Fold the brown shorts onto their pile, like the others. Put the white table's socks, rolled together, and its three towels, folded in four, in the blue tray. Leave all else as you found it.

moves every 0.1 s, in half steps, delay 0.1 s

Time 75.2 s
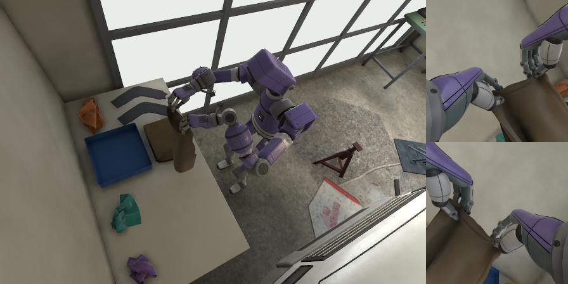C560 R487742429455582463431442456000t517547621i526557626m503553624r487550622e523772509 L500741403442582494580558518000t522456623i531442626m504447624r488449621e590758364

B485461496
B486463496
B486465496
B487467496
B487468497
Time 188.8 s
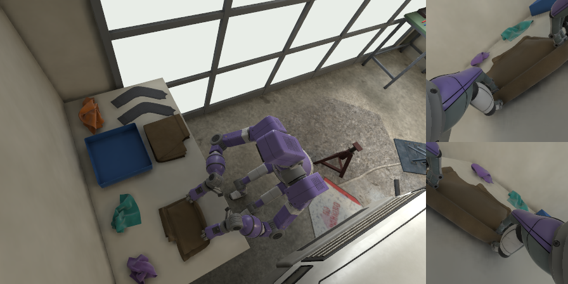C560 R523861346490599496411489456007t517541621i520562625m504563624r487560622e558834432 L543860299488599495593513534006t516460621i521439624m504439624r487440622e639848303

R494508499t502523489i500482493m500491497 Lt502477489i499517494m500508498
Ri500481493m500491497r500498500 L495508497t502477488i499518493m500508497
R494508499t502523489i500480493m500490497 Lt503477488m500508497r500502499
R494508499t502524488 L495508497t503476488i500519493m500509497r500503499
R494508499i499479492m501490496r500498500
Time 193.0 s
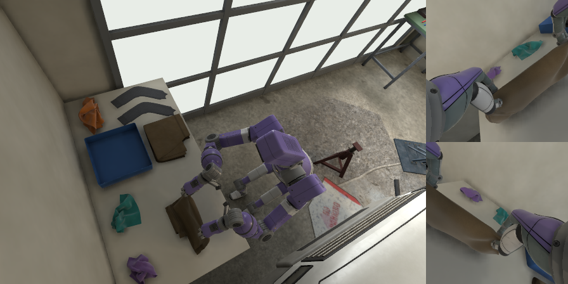C560 R513821345488599493412486454001t518542622i516560625m504558625r487553621e546816423 L534821298488599495592513536002t516458621i519440625m504442624r488445622e613829298

R495434511496498507500 L496436509496498507500
R496434513497498505500e485464504 L497434510497498505500
R499438515497500505500t502527486 L500436513497500505500e478458487
R504436520497500505500 L506436519497500505500e485454477
R511438523497500505500 L514438522497500505500e483460485
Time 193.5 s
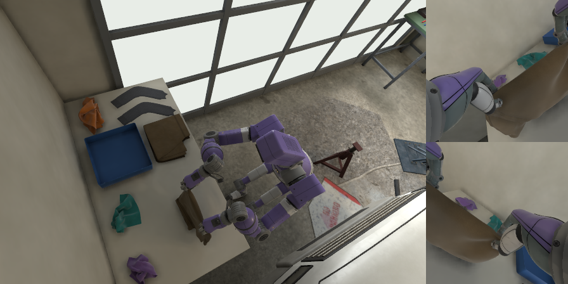C560 R512806347483598491414481453001t518542622i516560625m504558625r487553621e543809423 L533806301483598493591519537002t516458621i519440625m504442625r487445622e607821297

R516438526497500505500 L517440524497500505500e479466497
R521442530497502505500e488464519 L520442528497500505500e482468500
R523446529497500505500e488450534 L522444529497500505500e492452480
R521454526497500505500e489452535 L521452526497500505500e503446466
R515470519e495466524 L516470517e507456468
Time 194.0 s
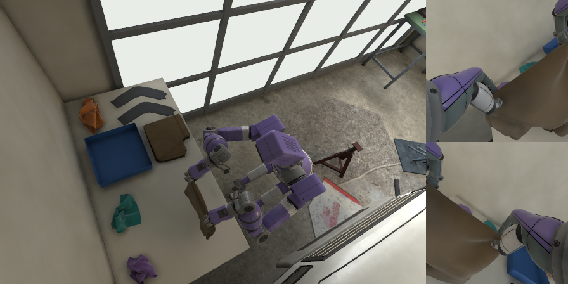C560 R516790354478597488415475454001t518543622i516560625m504558625r487553621e541800427 L537790307477597490590525536002t516458621i519440625m504442625r487445623e603811294

R508484511e497480514 L509484509e505472480
L504494502502500501500e504490491
Le504498496
hold
L500502500
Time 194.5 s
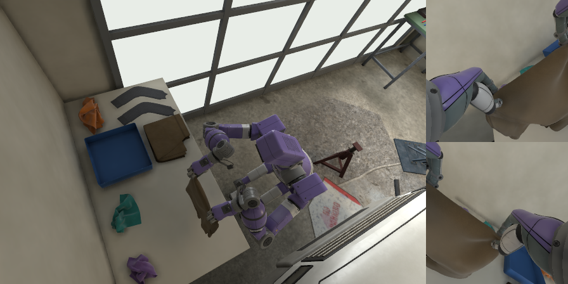C560 R518786356477597488415474454001t518543622i516560625m504558625r487553621e540795430 L539785310476596490589526536002t516458621i519440625m504442625r487445622e604804290

hold
B499498500
B498496500
B497493500
R501498503 B496491500
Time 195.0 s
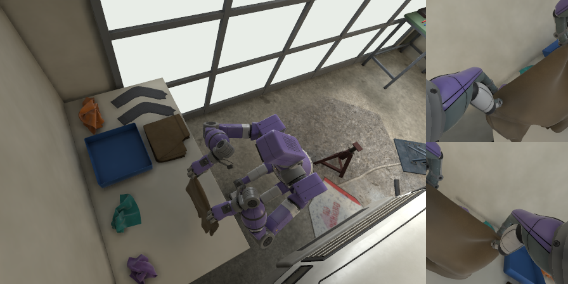C560 R518786357477597488415474454001t518543622i516560625m504558625r487553621e540795431 L539786310476597490589526536002t516458621i519440625m504442625r487445622e604804290

B495488500
B493485500
B492482500
B492480500
B491478500
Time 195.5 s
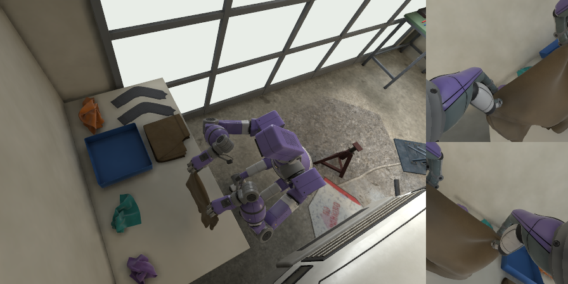C560 R518786364477597488415474454001t518543622i516560625m504558625r487553621e540795438 L539786318476597490589526536002t516458621i519440625m504442625r487445622e604804298

B490476500
B488473500
B488471500
B487469500
B486468500
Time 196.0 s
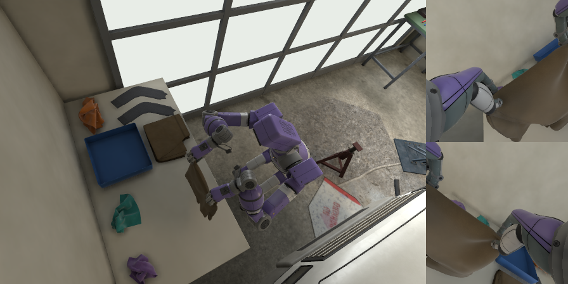C560 R517786380477597488415474454001t518543622i516560625m504558625r487553621e538795456 L538786334476596490589526536002t516458621i519440625m504442625r487445622e603804315

B485466500
B485465500
B484463500
B484461500
B484460500
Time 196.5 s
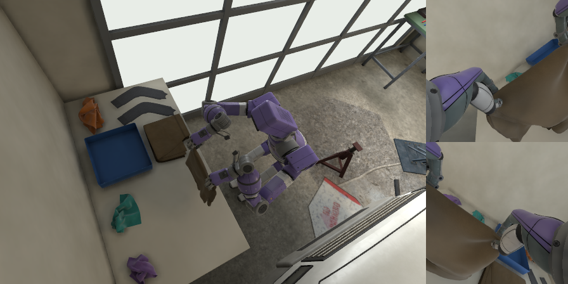C560 R516786398477597488415474454001t518543622i516560625m504558625r487553621e537795472 L537786351476597490589526536002t516458621i519440625m504442625r487445622e602804331

B483459500
B482459500
B482459500
B482458500
B482458500
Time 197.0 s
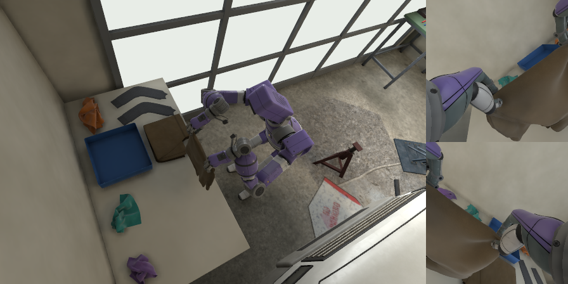C560 R514786421477597488415474454001t518543622i516560625m504558625r487553621e536795495 L536786374476597490589526536002t516458621i519440625m504442625r487445622e601805354

B482458500
B483459500
B483459500
B483459500
B483460500
